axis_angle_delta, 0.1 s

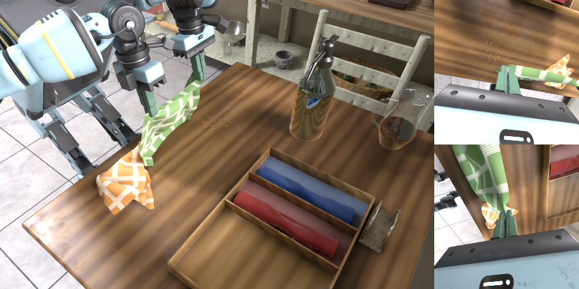R 543 -95 970, 17 -1 -98, 98 -1 17, 2. L 542 91 970, 17 0 -99, 0 -100 0, 2. Base. Camera 1020 -471 1446, -43 56 -71, 80 60 0

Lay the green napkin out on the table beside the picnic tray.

right position: 1.1 0.0 -0.3; rotation: -0.25 -0.95 0.20 0.2; gripper: 0.0
left position: 1.1 0.1 -0.3; rotation: -0.05 -0.89 0.45 0.1; gripper: 0.0
